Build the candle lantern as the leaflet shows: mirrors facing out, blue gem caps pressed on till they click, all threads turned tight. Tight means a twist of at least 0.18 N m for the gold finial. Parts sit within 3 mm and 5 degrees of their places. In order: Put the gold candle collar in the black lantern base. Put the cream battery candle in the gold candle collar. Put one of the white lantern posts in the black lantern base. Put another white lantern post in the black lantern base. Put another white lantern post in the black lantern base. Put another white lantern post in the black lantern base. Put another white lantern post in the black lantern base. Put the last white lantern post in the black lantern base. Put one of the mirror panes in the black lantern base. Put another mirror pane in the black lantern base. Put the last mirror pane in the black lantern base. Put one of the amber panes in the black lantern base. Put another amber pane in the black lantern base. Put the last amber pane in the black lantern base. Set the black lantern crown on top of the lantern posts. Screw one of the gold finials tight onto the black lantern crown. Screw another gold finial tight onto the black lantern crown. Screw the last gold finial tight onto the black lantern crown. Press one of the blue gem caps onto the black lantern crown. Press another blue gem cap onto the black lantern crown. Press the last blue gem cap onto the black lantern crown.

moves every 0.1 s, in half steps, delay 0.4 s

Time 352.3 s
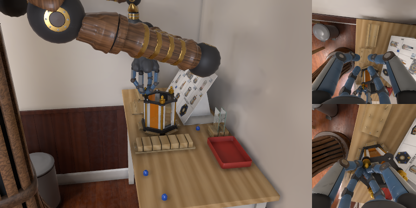C526 R485628543500600499596500471013t500482678i510514672m495514676r487498676e534561452 L466600616500600500548500588039t500529679i529500679m500471679r471500678e362518616

R493476498
R493468498r499500501
R493470498i502492501
R496472499
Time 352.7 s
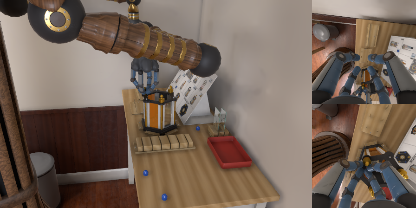C526 R484627543500600499596500471013t500483677i516510676m499516677r485500677e534561452 L466600616500600500548500588039t500529679i529500679m500471679r471500678e362518616

R496476499i502493501
R499484496e503486503
R499490496t500499501i502500502m500502502r499500501
Rt500502501i499500502m500498502r503500501
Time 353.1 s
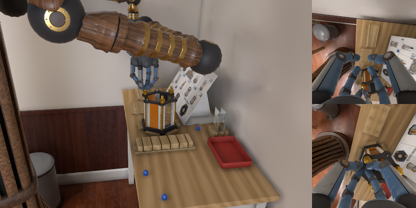C526 R484620543500600500596500472013t500483677i516501677m500516677r484500678e534558452 L466600616500600500548500588039t500529679i529500679m500471679r471500678e362518616

Rt500503501i498500501
Rt500504500i496500500m500495500r504500500
Rt500504500i495500500m500494499r505500500
Rt500504500i495500500m500494499r505500500
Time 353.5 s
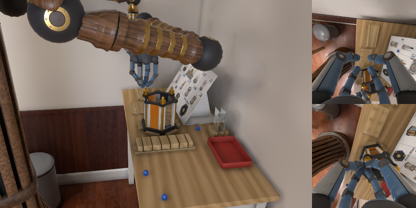C526 R484618543500600500596500472015t500483678i518500679m500517679r484500679e535556453 L466600616500600500548500588039t500529679i529500679m500471679r471500678e362518616

Rt500504500i495500500m500494500r505500500
Rt500505500i494500499m500494499r506500499
Rt500506500i493500499m500494499
Rt500504498i494500497m500493497r507500497
